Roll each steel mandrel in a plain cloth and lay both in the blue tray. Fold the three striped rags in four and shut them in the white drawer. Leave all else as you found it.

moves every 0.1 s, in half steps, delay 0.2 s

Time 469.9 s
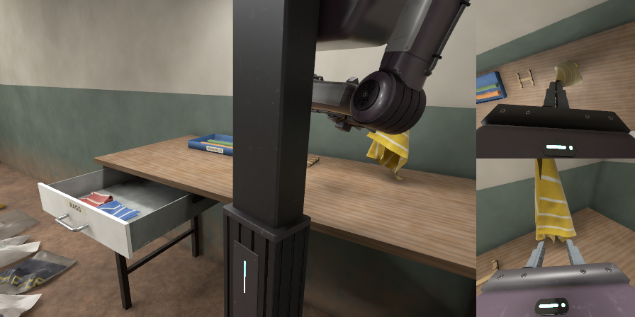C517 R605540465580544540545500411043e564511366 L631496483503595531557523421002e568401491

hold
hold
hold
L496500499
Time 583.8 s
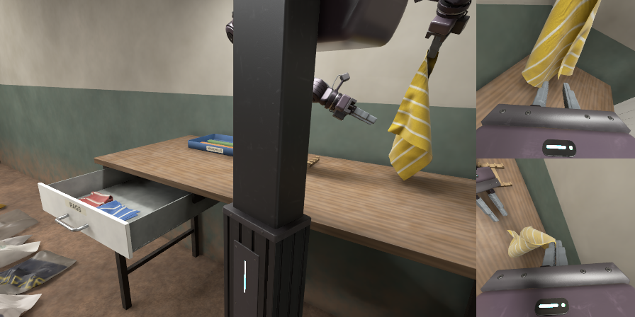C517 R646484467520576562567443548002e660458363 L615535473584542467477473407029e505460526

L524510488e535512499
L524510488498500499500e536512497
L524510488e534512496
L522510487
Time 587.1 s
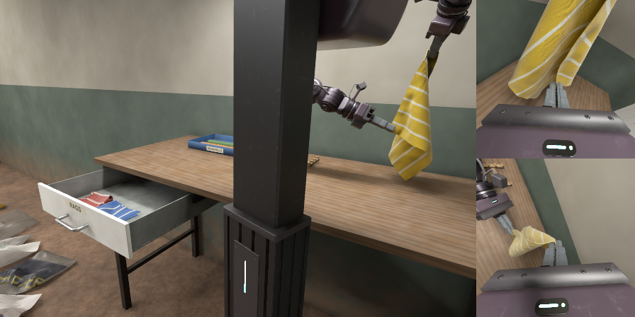C517 R646484467520576562567443548002e660458362 L627540468585539464475468408002e518467524

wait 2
L497496501503502499500
R496498499498500499500e505490504 L497492503506502500500
R495496496e503482503 L494488509507504503500
R495496496498502499500e503482503 L493484512509504504500
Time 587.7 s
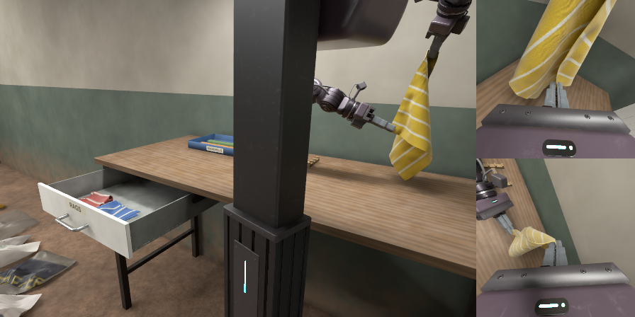C517 R646484467520576562567443548002e661457363 L627540468585539464475470408002e517466525

R496496494497504501500e504482506 L492478514512506503500
R497496492496504500500e505482509 L489476517516508504500
R494496493496504500500e505478509 L489472522516510504500
R493496495496504500500e506474507 L491472522517510507500
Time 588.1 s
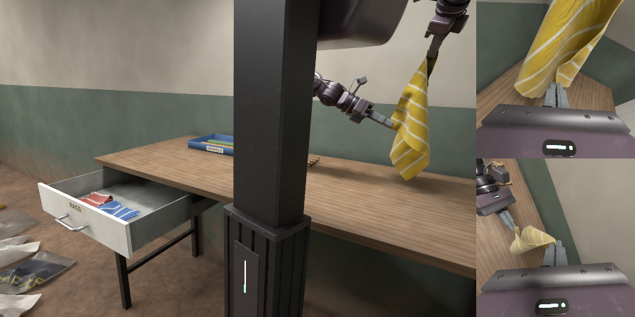C517 R646484466521577560568444548002e662452363 L626536471582544464472477407002e515460527

R494496493496504500500e506474507 L491472522517510507500
R495496491496504500500e504470506 L491470522517510505500
R495496491496504500500e506472502 L489470522517510505500
R494496493497504501500e500474504 L489470522517508505500
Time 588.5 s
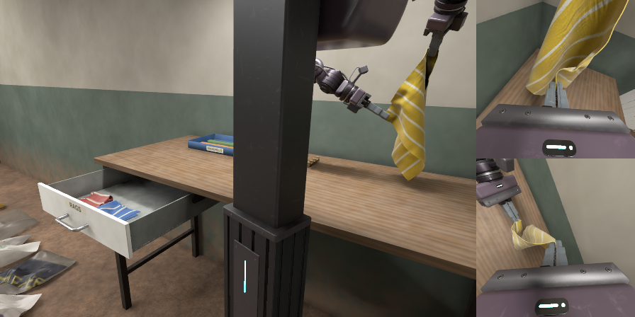C517 R645483465523579557569445548002e662448364 L625531476578551464466486407002e513453528

R494500493497504501500e500480506 L489472522517510505500
R495500491496504500500e502476507 L491470522517510505500
R495504491496504500500e501484509 L491474522517510507500
R497504492496504500500e503486510 L490472524519510505500
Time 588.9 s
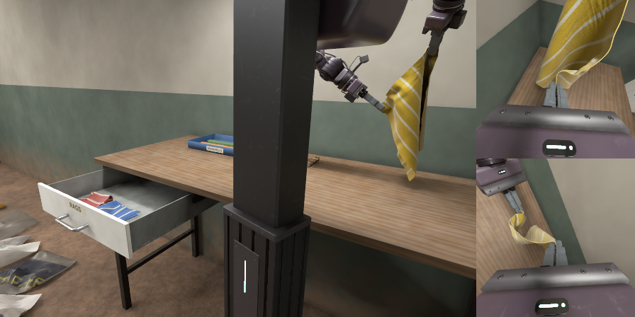C517 R644483464524581554571447547002e663440366 L622524482573560466459498409002e510444529

R495508491496504500500e501484509 L490474524519510505500
R495508491496504500500e500484506 L490474524519510505500
R494508493496504500500e500488511 L489474523519510505500
R495510491496504500500e499490513 L489474522519510505500
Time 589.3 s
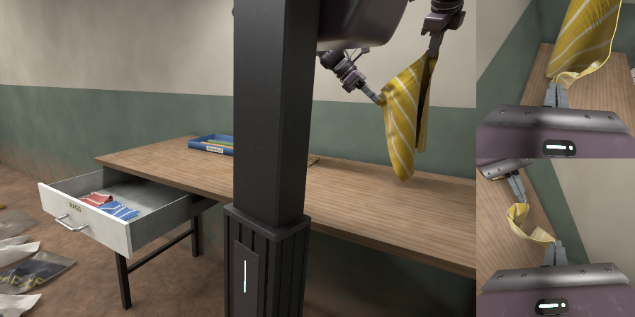C517 R644485463526583550573449546002e663437367 L620518487568567470452509413002e508438529

R495510491496504500500e500486506 L491474522517510507500
R495510491496504500500e500486506 L490476524517510507500
R494510493497506501500e499494513 L490476524519510505500
R494514493496504500500e500494511 L490480520519510505500
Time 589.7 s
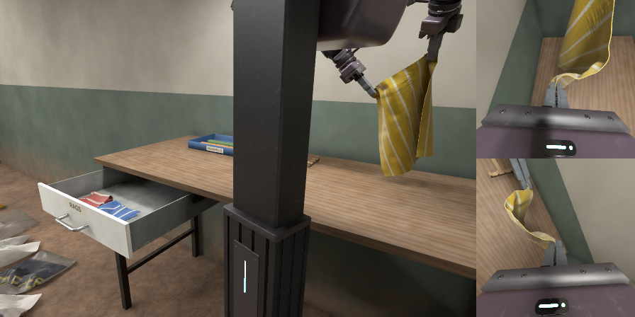C517 R643487462527584546574451546002e663434369 L618513493562574474445518418002e507433529

R495516491496504500500e499490508 L493482519519512505500
R497516492496504500500e500490506 L493486519519510505500
R495520491496504500500e500496511 L493488517519510505500
R495522491496504500500e499496513 L494490515519510505500
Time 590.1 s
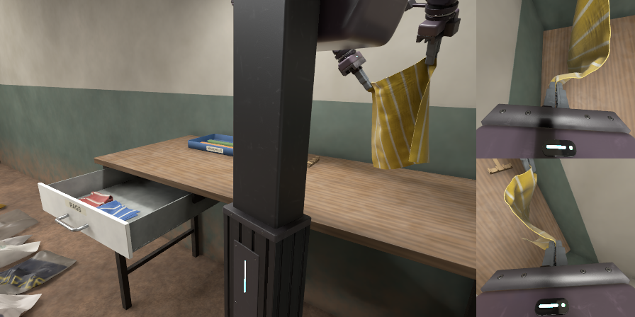C517 R642491460529586543576453544002e663432371 L617509498557580481438527427002e508428528

R495524491496506500500e499494513 L493492517519510505500
R495522491e497494512 L493490517519510505500
R494520493497504501500e499492508 L494490515519510505500
R495522491496504500500e498496516 L494492515519510505500
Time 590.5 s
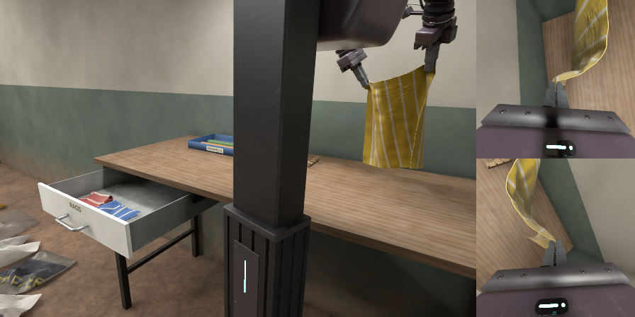C517 R641496459530587539578454543002e662430373 L615507502552584489431534436002e510424528

R495522491496504500500e498496516 L495496513519510505500
R495522491496506500500e499494514 L495498513519510505500
R497520492e497492514 L496500511519510507500
R497518492496504500500e497490512 L496500509517510507500
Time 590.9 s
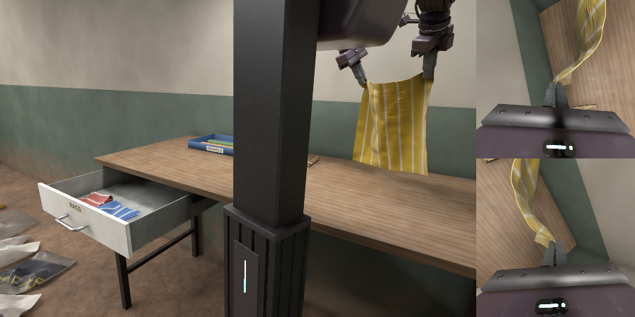C517 R640501458531588535579456542002e662429376 L615506506548588497425540447002e513421527

R495516491e497492512 L497500507516508504500
R496512494497502501500e498494510 L498500506512506503500
R497508497e497490507 L497500503508504501500
R498506495498502499500e497490507 L497502501506502502500
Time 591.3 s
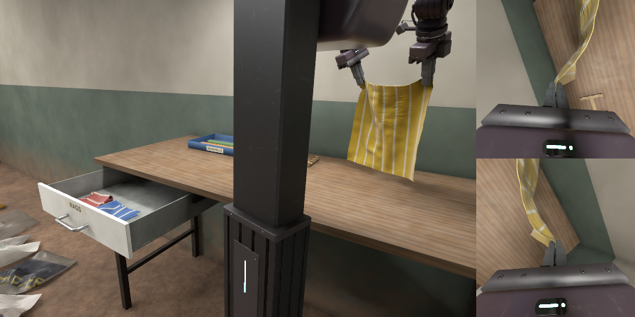C517 R640505457531589532580457541002e661426379 L614506508545589505420542457002e516418527

R497500497500502500500e499496504
Re499500502
hold
hold
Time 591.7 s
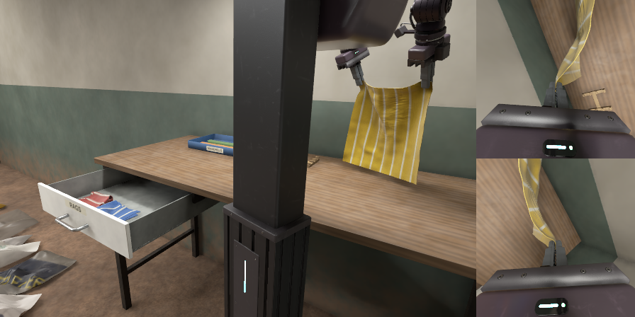C517 R640506457532590531581457540002e661425379 L614507509544590507419543460002e517418527

hold
hold
hold
hold
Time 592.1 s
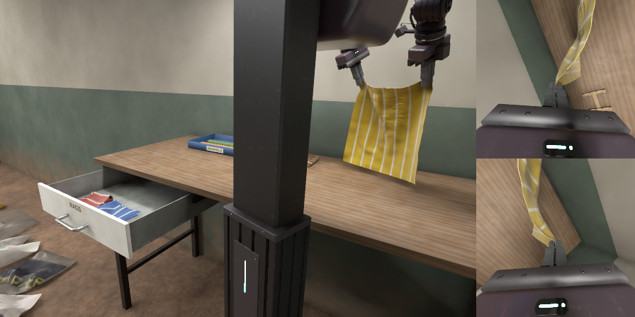C517 R640506457532590531581457540002e661425379 L614506509544590507419543460002e517418527

L497498497500502500500
hold
R497500497
hold
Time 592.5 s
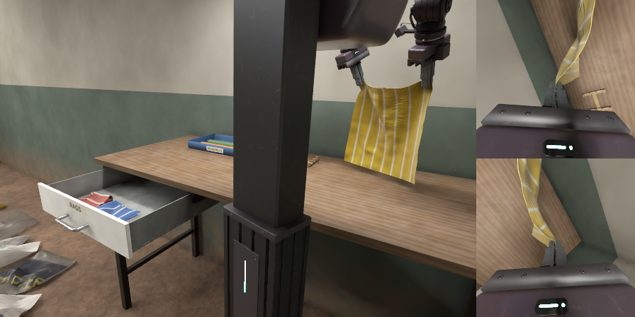C517 R640506457532590531581457540002e661425379 L614506509544590507419542460002e517418527

hold
R499498497
hold
hold
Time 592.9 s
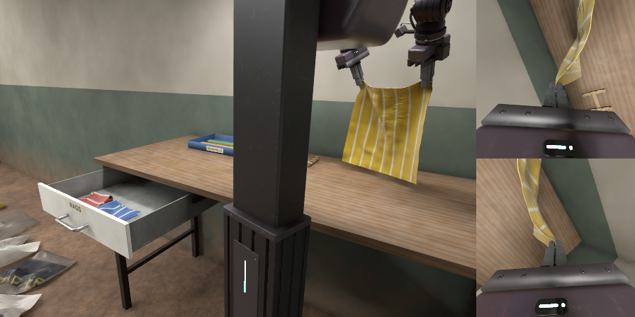C517 R640507457532590531581457540002e661425379 L614506509544590507419542460002e517418527

hold
hold
hold
hold
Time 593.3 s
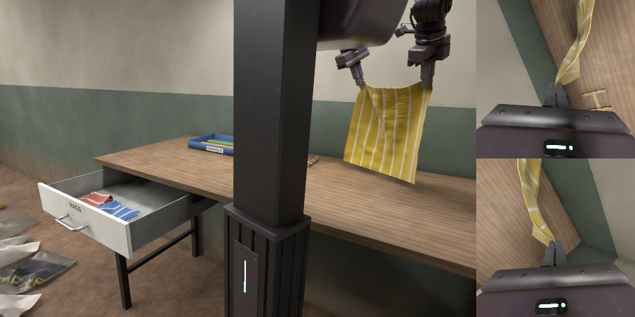C517 R640506457532590531581457540002e661425379 L614506509544590507419542460002e517418527

R497502497e499496502 L496500499
R496504494e497490501 L494504500
R493510491e497490501 L492510499
R492514488e497490503 L488514497
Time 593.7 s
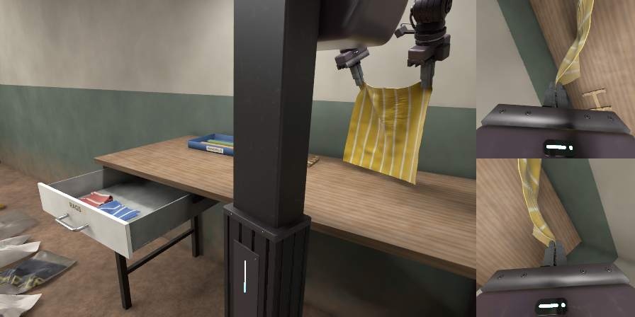C517 R640507456532590531581457540002e661424380 L613507509544590507419542460002e516418527

R491516486e496486505 L484516498498500499500
R488520482499500502500e497488503 L479520498
R482520480e499496504 L476518495
R478516480499500502500 L476516490
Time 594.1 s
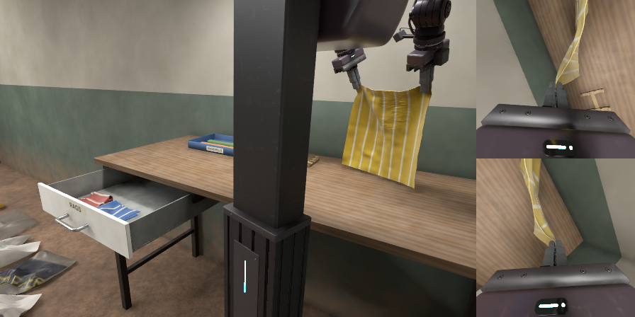C517 R638511454531590531581458540002e660421380 L610511509544590506419542460002e514421527

R472514483 L471514486e483524504
R469514481499500502500 L466514482499502502500e479526505
R467514480 L465514484
R464514482499500504500 L464514482499500504500
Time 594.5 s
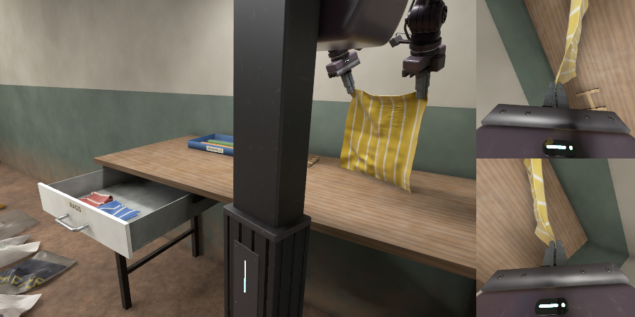C517 R632515450530590531582459540002e660422383 L604515507543590505418542460002e509425528

R464518482 L465516480
R465520480499500504500 L465518480499500504500
R465520480498500506500 L464522482498500506500
R465522480496500505500 L464524482498500506500
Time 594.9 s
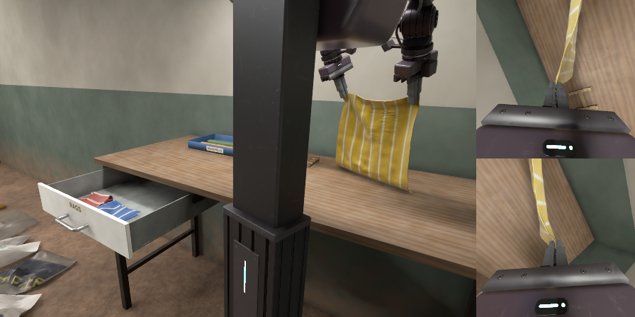C517 R625519446528591530583461541002e659424387 L597518503542591504418540460002e504427528

R464526482496500505500 L467526480498500506500e487524501
R466530482498500506500 L468528483498500506500
R468532483498500506500e496520520 L468532483498500506500
R469534481 L471532482499500504500
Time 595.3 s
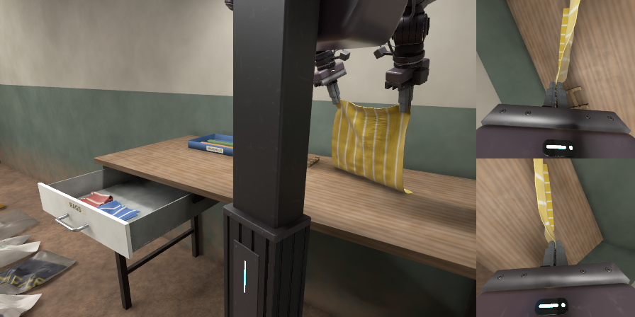C517 R617525443525593528584465542002e658428393 L589525500537593503416535459002e501432528

R471534482499500504500 L469534481499500504500e491524501
R469536481498500506500 L469536481498500506500e486530499
R468536483498500506500 L469536481496500505500
R468534483498500506500 L470536484498500506500
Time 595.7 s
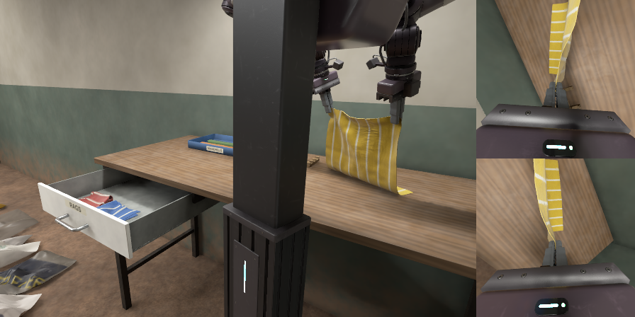C517 R611532439522594526585469542002e657434398 L583532496534594501415531458002e498437528

R469534481497500507500 L470534484498500506500
R469534481497500507500e500542500 L469534481498502506500
R469534481498500506500e495544502 L469532481498502506500e493526497
R469530481498500506500 L469530481497500507500
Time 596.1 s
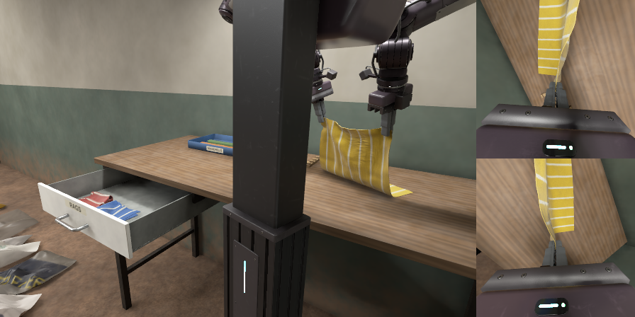C517 R604540436517596524586474543002e656442401 L576540493530595499413527458002e496440527

R470528484498500506500 L470528484498500506500
R470526484497500507500 L470528484498500506500
R471522482497500507500 L470522484496500505500
R471518482498500506500 L471518482498500506500
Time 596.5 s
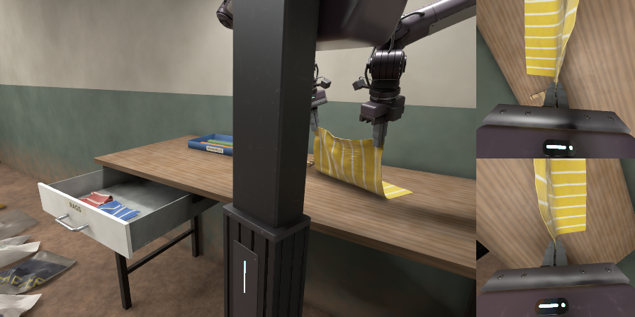C517 R598546433514597522587478543002e655448402 L570546490527596497412523458002e495444527

R470512484498500506500 L471512482498500506500e489512496
R472508485498500506500 L472506483497500507500e488512497
R474502485498500506500 L475502486497500507500e494504500
R479498487498500506500 L479498487498500506500
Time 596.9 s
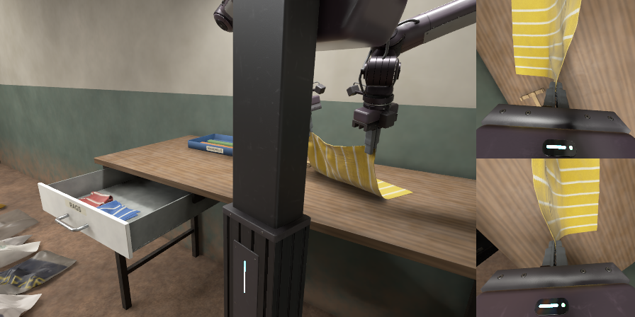C517 R591550430509598520588483544002e653454404 L563550487522597495411517457002e492446526

R487498490 L485498490
R490498492499500502500 L490498492499500502500
R494498493499500502500
hold
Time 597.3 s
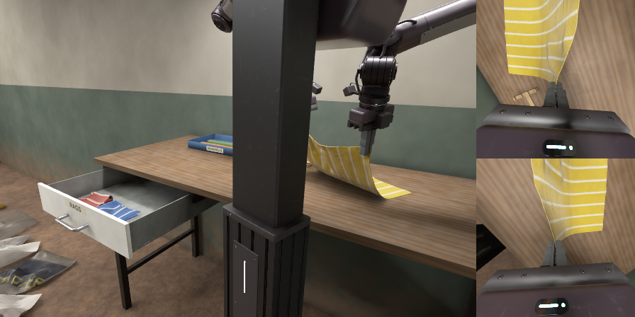C517 R588550428506598519589486544002e652455405 L559550485519598493411514457002e490446525

hold
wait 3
L501498496
hold
hold
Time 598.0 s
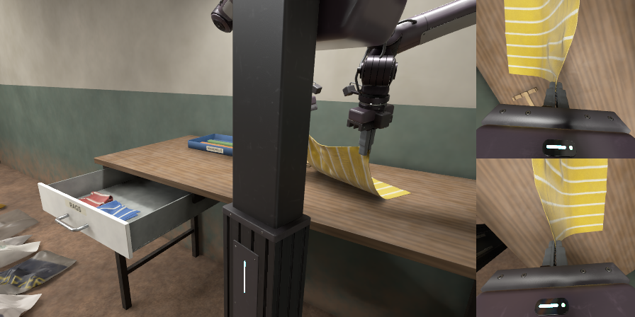C517 R587550428506598519589486544002e652455405 L559550485519598493411514457002e490446525

hold
R504500500 L504500500
R510502502499500502500 L509500504499500502500
R517502507 L516502508499500504500
R524502510499500504500 L525502512498502506500
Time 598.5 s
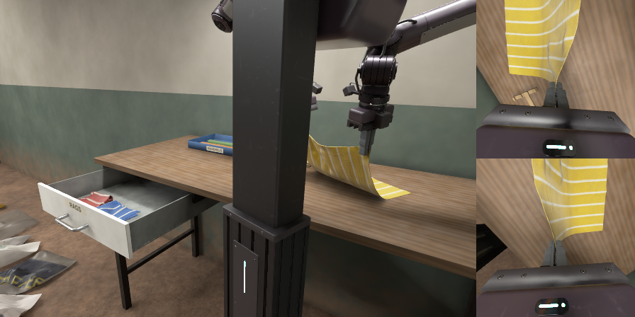C517 R588550428506598518589486544002e653454403 L560550486519598493411514456002e492446526

R532504512498502506500 L530504516498502506500
R535506514498502506500e518480466 L534504518498500506500
R536506517498500506500 L536506518498500506500e552496510
R536506517498500506500 L535508520498500506500e553496508
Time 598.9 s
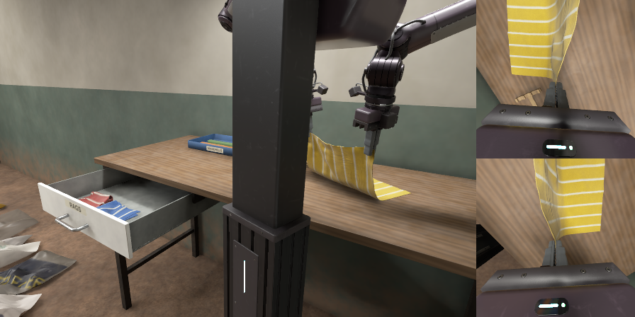C517 R594551431503599517590490543002e657451397 L566551489515598491410510457002e500447528

R536510517497500507500 L538510519498500506500e552502505
R537514515497500507500 L538512517497500507500
R539516515498502506500 L538514517497500507500
R539516515498502506500 L538516517498500506500
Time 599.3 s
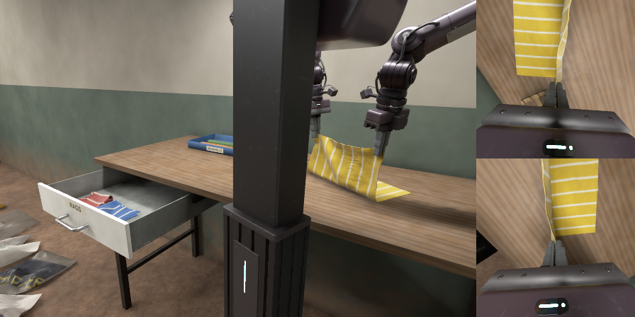C517 R602554435498599514590495544002e660448390 L574554494511599489410505457002e511447529

R538516517498500506500 L539516515498500506500
R538516517498500506500 L536516517498500506500
R535518516497500507500 L535518516498500506500
R533520515497500507500 L533520515498500506500
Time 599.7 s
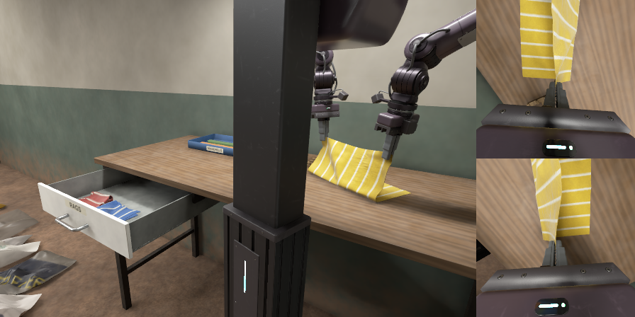C517 R611557440494599512590500543002e660449386 L583558498506599487410499457002e521449529

R530524512498500506500 L529522514497500507500
R526526510498500506500e496508509 L526524510497500507500
R522526509497500507500e495510513 L524524510498500506500
R522526511497500507500e495510513 L522526511498500506500
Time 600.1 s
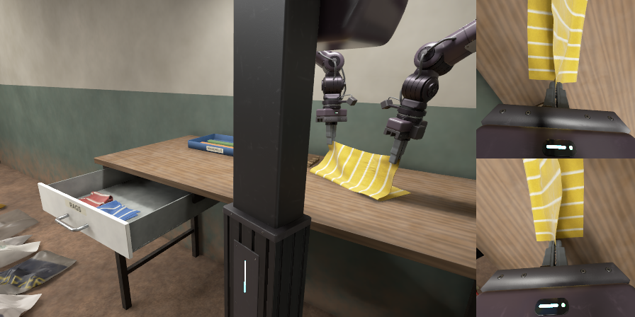C517 R618563443489599510590506543002e660450386 L591563502500599484410493457002e531452527

R522526509498500506500 L520526510498500506500
R522526509498500506500 L520526508498500506500
R520526508497500507500 L520526508498500506500
R519526507497500507500 L520524508498500506500
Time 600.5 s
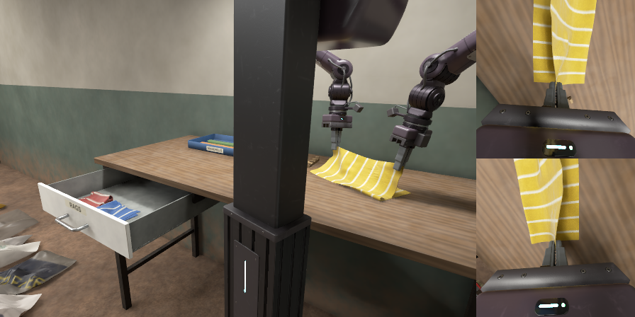C517 R624569446484598508590511543002e659453388 L596569504496598482410488457002e540456523

R517524507498500506500 L517524507498500506500
R513522505496500505500 L513522505498500506500
R509520504496500505500 L509520506498500506500
R507518503498500506500 L505520504498500506500
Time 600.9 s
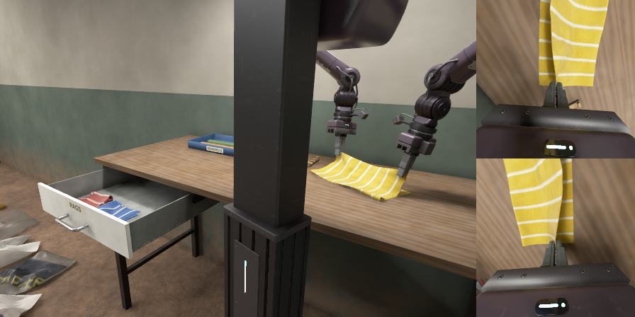C517 R628575448479598506589517543002e658456391 L600575506491598480411483457002e548460518

R506518502499500504500 L506518502498500506500
R506514502499500504500 L506512502
R503510499 L503508499499500502500
R500506500499500502500 L501504498499500502500
